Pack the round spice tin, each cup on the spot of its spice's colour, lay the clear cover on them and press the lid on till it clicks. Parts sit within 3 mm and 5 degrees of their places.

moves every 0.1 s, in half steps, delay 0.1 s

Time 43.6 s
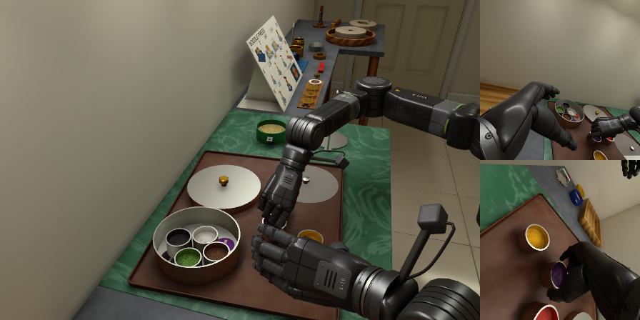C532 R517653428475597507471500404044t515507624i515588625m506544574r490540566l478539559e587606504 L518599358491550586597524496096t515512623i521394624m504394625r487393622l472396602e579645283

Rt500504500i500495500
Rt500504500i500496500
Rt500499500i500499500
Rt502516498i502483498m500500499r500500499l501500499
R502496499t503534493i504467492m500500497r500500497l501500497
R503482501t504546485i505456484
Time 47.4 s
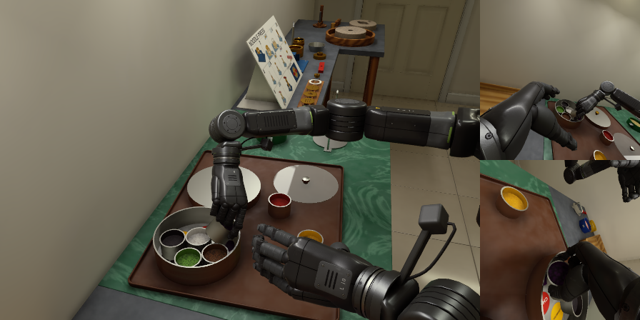C532 R488648420474596491532499405034t515513624i516579625m506545563r490543556l478542551e561607470 L518599358491550586597524496096t515512623i521394624m504394625r487393622l472396602e579645283

R502514499
R503506501t501518497i501483497
Rt501517498
hold
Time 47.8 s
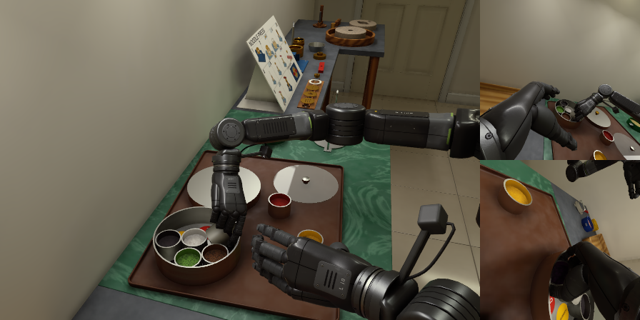C532 R488652420474596491532499405033t515514624i516579625m506545563r490543556l478542551e561609470 L518599358491550586597524496096t515512623i521394624m504394625r487393622l472396602e579645283

hold
R502500499
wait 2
Rt500509499i500492499
R503498501t500501500i500500501
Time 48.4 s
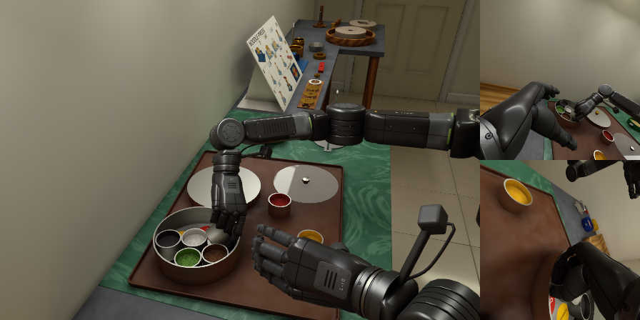C532 R488652420474596491532499405034t515513624i516578625m506545563r490543556l478542551e561609470 L518599358491550586597524496096t515512623i521394624m504394625r487393622l472396602e579645283

Rt500499500i500501500
R503494501t500498500i500501500
R502470499t500498500i500501500e499480498
R504444499500502500500t500497500i500502500e501466502
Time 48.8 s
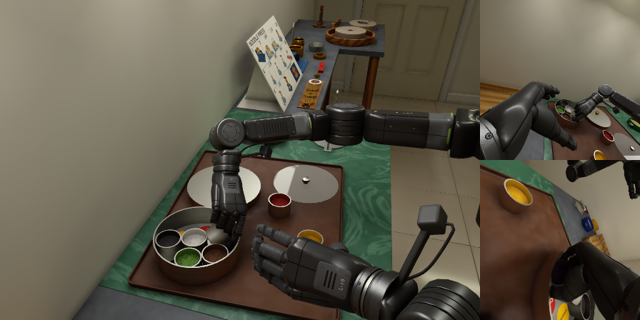C532 R488652420474596491532499405037t515511624i516581626m506545563r490543556l478542551e561609470 L518599358491550586597524496096t515512623i521394624m504394625r487393622l472396602e579645283

R520436497501510502500t500495500i500505500m500499504r500498503l500499503
R541448496501518502500i500505500m500500506r500499503
R566470494501528504500t500499500m500500506r500498506l501498506
R584486492499532504500i499501500m500500506r500500504
